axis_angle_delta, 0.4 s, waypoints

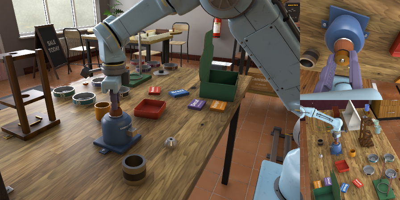R 594 96 132, 0 0 -100, 48 -88 -1, 25. Camera 181 582 401, 48 -79 -39, -86 -52 -1

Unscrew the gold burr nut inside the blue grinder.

position: 0.6 1.1 0.0; rotation: 0.01 -0.01 1.00 52.8; gripper: 1.7
